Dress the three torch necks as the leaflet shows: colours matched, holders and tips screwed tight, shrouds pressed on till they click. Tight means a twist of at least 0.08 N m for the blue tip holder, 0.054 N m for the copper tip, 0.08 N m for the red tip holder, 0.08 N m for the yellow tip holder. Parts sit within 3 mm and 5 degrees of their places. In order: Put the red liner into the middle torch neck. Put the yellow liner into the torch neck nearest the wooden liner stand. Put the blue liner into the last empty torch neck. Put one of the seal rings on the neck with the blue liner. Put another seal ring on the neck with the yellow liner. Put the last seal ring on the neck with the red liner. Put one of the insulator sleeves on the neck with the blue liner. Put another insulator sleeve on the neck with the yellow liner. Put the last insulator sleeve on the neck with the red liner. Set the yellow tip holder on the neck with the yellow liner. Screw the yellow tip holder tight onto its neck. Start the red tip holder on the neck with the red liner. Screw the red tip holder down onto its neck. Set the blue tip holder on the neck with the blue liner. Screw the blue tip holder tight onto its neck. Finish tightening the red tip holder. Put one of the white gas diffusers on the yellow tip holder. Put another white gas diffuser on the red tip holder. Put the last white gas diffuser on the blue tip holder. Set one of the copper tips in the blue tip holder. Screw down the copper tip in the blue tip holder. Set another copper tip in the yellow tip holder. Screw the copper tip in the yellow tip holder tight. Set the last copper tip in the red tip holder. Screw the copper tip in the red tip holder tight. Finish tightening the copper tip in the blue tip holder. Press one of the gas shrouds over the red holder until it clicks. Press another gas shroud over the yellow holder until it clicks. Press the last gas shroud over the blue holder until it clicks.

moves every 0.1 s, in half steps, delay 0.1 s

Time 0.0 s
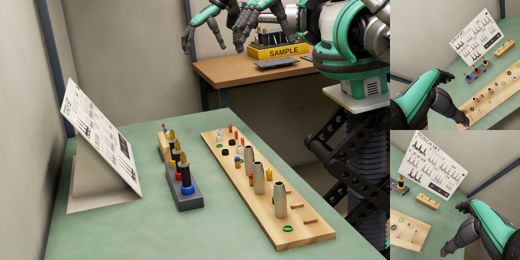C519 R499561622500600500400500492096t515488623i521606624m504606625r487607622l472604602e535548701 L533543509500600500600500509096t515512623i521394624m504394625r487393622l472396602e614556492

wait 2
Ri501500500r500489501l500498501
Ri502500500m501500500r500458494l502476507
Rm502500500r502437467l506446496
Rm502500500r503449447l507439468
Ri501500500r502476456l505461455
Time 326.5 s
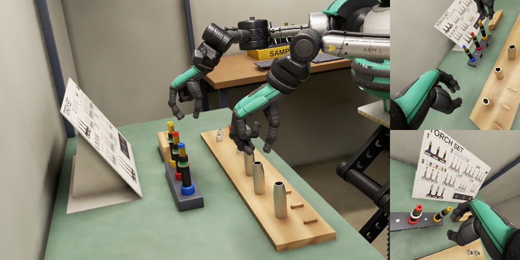C519 R484593553500600500407500536029t515525624i524568626m507569626r490540566l479539560e539555623 L520586462500600500595500469018t515469624i524437625m507437625r490460566l478461559e623549431

R536526603501486498500e542514616
R536526603501486498500e552514612
R534530603500484500500e562512607
R535534601500484500500
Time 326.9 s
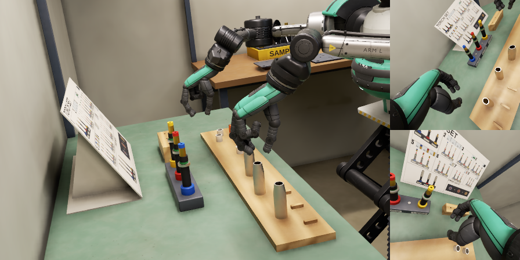C519 R491598574500600500403500526029t515525624i524568626m507569626r490540566l479539560e547558647 L520586462500600500595500469018t515469624i524437625m507437625r490460566l478461559e623549431

R535540599501486498500
R532548596501486498500
R529560588501488498500
R526570578500490500500
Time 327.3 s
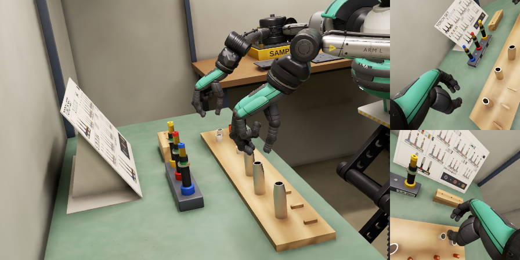C519 R498607595500600500401500515029t515525624i524568626m507569626r490540566l479539560e563560667 L520586462500600500595500469018t515469624i524437625m507437625r490460566l478461559e623549431

R521562557500494500500
R514544537
R506522517
R502510505
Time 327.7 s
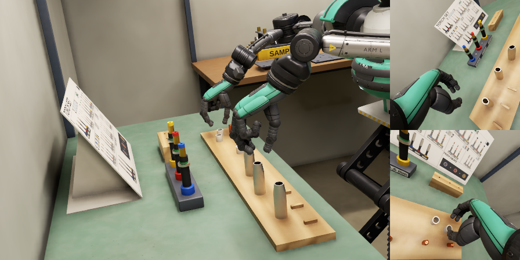C519 R503619607500600500400500510029t515525624i524568626m507569626r490540566l479539560e576561675 L520586462500600500595500469018t515469624i524437625m507437625r490460566l478461559e623549431

hold
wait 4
R500498500
hold
R500498500
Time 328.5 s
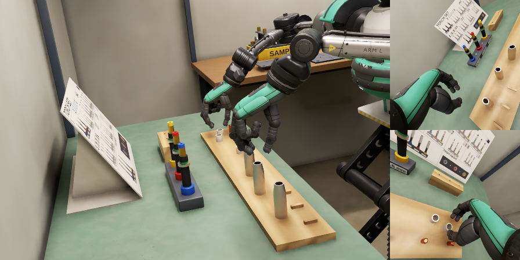C519 R503620608500600500401500510029t515525624i524568626m507569626r490540566l479539560e576561676 L520586462500600500595500469018t515469624i524437625m507437625r490460566l478461559e623549431

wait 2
R502510501t500503500i499498500m500498500
R504524500t501507499i499496499m500496499r500500499l500501499
R504530500500498500500t500502500i500498500m500498500r500500501l501500500
R502528501t500505499i500497499m500497499r500500499l500500499
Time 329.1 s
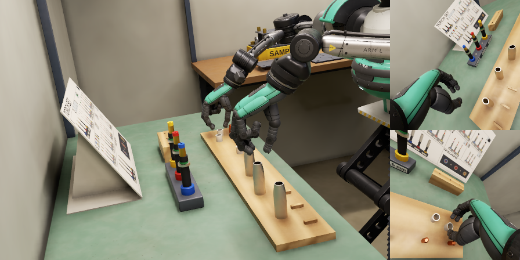C519 R503622608500600500400500510024t515527624i523566625m507567625r490540566l478539559e576562676 L520586462500600500595500469018t515469624i524437625m507437625r490460566l478461559e623549431

R501520503t500502500i500496500m500495500r500500501l500500501
R502512501
Rt500502501i500497501m500496501
Rt500497500i500496500m500501500
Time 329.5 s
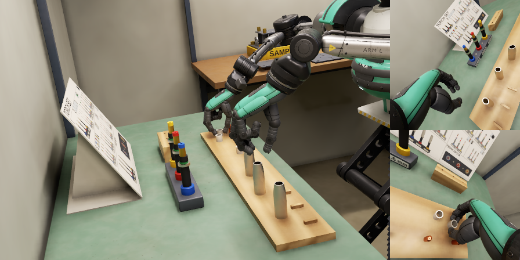C519 R504627608500600500400500509017t515530624i523562625m507562625r490540566l478539560e576563676 L520586462500600500595500469018t515469624i524437625m507437625r490460566l478461559e623549431

Rt500498500i500495500
Rt500503499i500499499m500497499l501500499
Rt501509499i500498499m499494499r500500497l501500498
Rt500507499i500500499m499496499l501500497
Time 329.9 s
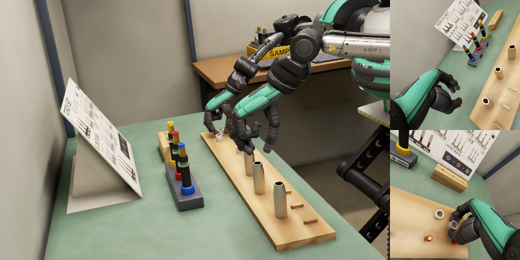C519 R504627608500600500400500509017t515528624i524559626m507562625r490540566l479539560e576563676 L520586462500600500595500469018t515469624i524437625m507437625r490460566l478461559e623549431

Rt500504499i499498499r500500497
Rt500504499i499497499m500497499r500500497l500500497
R500496500t500505499r500500497
R498482499l500500498
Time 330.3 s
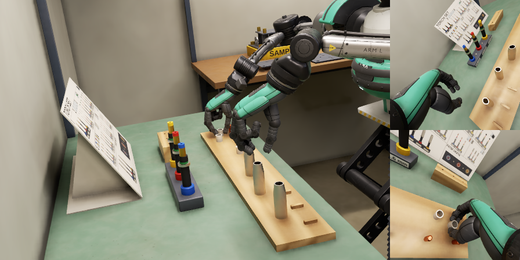C519 R504627608500600500400500509015t515531624i523560625m506561625r490540563l479539557e576563676 L520586462500600500595500469018t515469624i524437625m507437625r490460566l478461559e623549431

R499462497r500501498l500501498
R494436487r500501498
R488418476t500506498
R477416459t500507498m500496498r500501498l500501499e461484479
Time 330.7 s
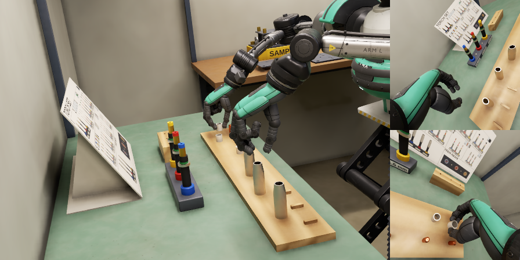C519 R503620607500600500400500509014t515531624i523560625m506560625r490541560l479540554e576562675 L520586462500600500595500469018t515469624i524437625m507437625r490460566l478461559e623549431

R468424443l500501499e440484460
R460434429l500501499
R456444419i500497499r499501499l500500499
R453452414
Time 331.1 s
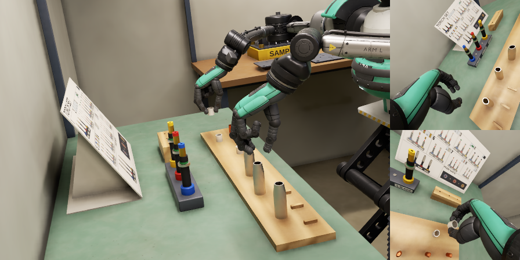C519 R497603596500600500400500509014t515531624i523560625m506560625r490542558l478541553e565559668 L520586462500600500595500469018t515469624i524437625m507437625r490460566l478461559e623549431

R450456411
R451458409e436484414
R449460408t499507498r500501499e444478410
R449462408t499508498l500501499
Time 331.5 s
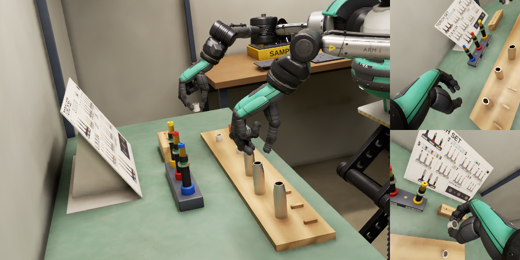C519 R486594578501600500400501509014t515531624i524559625m506560625r490542557l478541552e550557651 L520586462500600500595500469018t515469624i524437625m507437625r490460566l478461559e623549431

R449466408
R450476411r500500499
R454490418
R465506440
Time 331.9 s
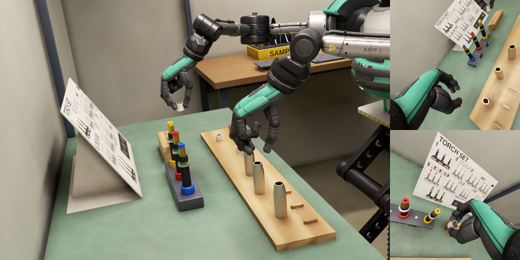C519 R476587559501600501400501509014t514531624i524559625m506561625r490543557l478542551e541553630 L520586462500600500595500469018t515469624i524437625m507437625r490460566l478461559e623549431

R477518459
R486516480
R494506493
hold
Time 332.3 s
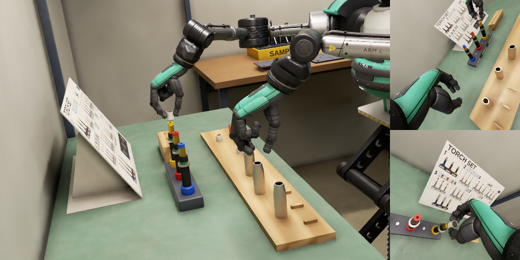C519 R470590549501600500400501509014t514531624i524559625m506561625r490543556l478542551e538554619 L520586462500600500595500469018t515469624i524437625m507437625r490460566l478461559e623549431

hold
hold
R501506498502500501500
R501512498504500501500t501508498m500495498
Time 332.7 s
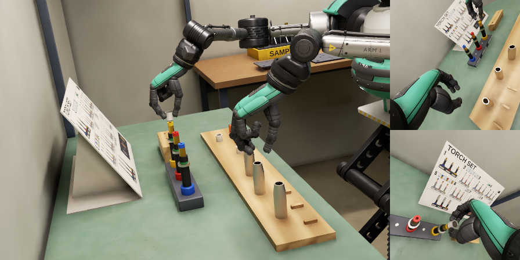C519 R470590549500600500400500509014t514531624i524559625m506561625r490543556l478542551e538554619 L520586462500600500595500469018t515469624i524437625m507437625r490460566l478461559e623549431

R501512498504500501500
R500508500502496501500
R500504500500468500500e503500527
R501502503500438500500
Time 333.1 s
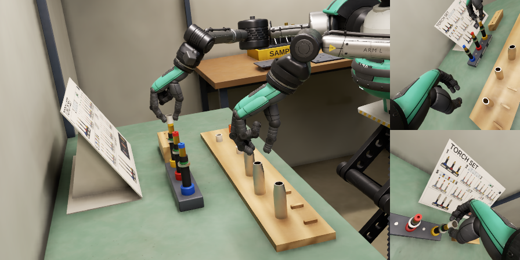C519 R470592548500600502400499506014t515531624i524559625m506560625r490543556l478542551e538555618 L520586462500600500595500469018t515469624i524437625m507437625r490460566l478461559e623549431

R501500503500422500500
R501500503498420499500
R502500501497420501500
R502500501497424501500
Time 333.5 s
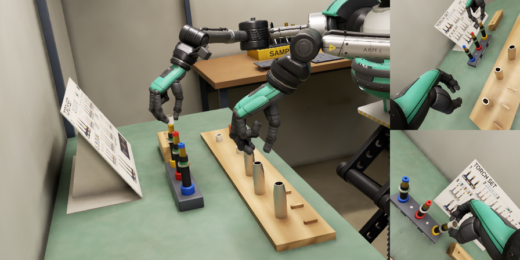C519 R470593549499600502412500453014t515531624i524559625m506560625r490543556l478542551e540557627 L520586462500600500595500469018t515469624i524437625m507437625r490460566l478461559e623549431

R499500502497450501500e503506510
R499502502
hold
hold
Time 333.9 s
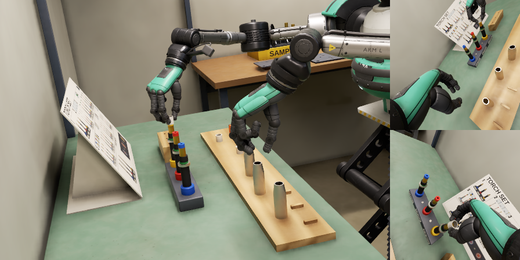C519 R470593549497600501429499430014t515531624i524559625m506560625r490543556l478542551e540559630 L520586462500600500595500469018t515469624i524437625m507437625r490460566l478461559e623549431

R500500500500500500500
hold
R500502500
R500514500
R500528500
R500530500
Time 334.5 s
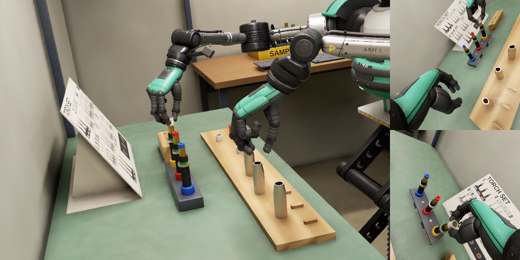C519 R470594549497600501429499430014t515531624i524559625m506560625r490543556l478542551e540559630 L520586462500600500595500469018t515469624i524437625m507437625r490460566l478461559e623549431

R502524501t501506498m500496498
R502512501500504500500t500502500i500499500m500499500
R500504500500508500500t500499500i500501500m500501500
Rt500499500i500502500m500502500
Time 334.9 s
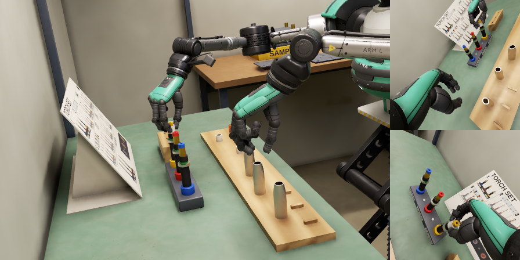C519 R470599549498600501428499431014t515531624i524559625m507560625r490543556l478542551e541562631 L520586462500600500595500469018t515469624i524437625m507437625r490460566l478461559e623549431

Rt500498500i500502500m500502500
Rt500498500i500503500m500503500
Rt500495500i500506500m500506500r500499501l500499501
Rt500496500i500506500m500506500r500498504l500500503
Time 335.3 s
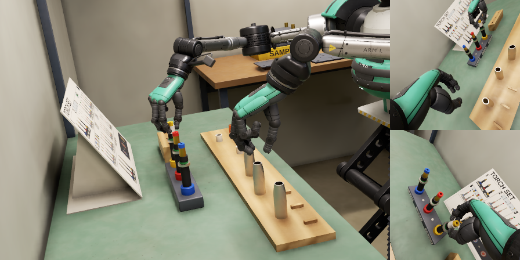C519 R470600549498600501426499432019t515529624i524562625m507563625r490543556l478542551e541562630 L520586462500600500595500469018t515469624i524437625m507437625r490460566l478461559e623549431

Rr500499503l500499504
R500496500i500503500r500499507l501498506
R500484500l501498504
R502468501l501500502
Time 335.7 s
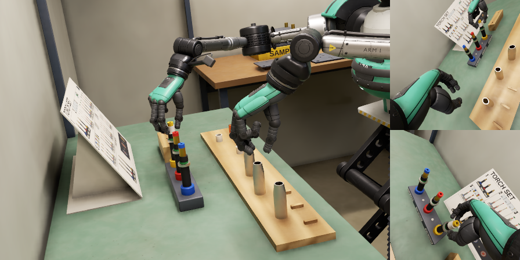C519 R470599549498600501426499432028t515525624i524568625m507569625r490541560l478541555e541561630 L520586462500600500595500469018t515469624i524437625m507437625r490460566l478461559e623549431

R503452503r500500502l501500502
R507444509r500500502
R518462526
R529488543l500499501
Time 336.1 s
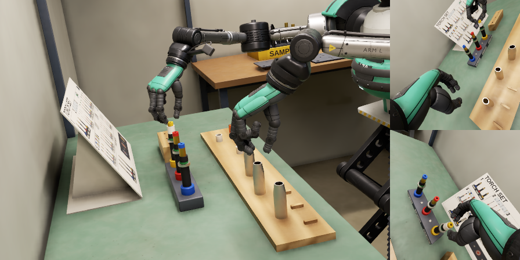C519 R471591549498600501426499432029t515525624i524569625m507569625r490541565l479540559e541558631 L520586462500600500595500469018t515469624i524437625m507437625r490460566l478461559e623549431

R540512564e526504572
R548524578499500497500e537506584
R554532584
R558536584
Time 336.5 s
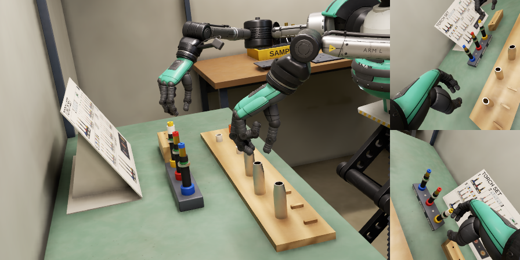C519 R478591561497600501426499432029t515525624i524569625m507569625r490541566l478539560e546559645 L520586462500600500595500469018t515469624i524437625m507437625r490460566l478461559e623549431

R556538583
R554542583500500496500
R552552582
R550560577
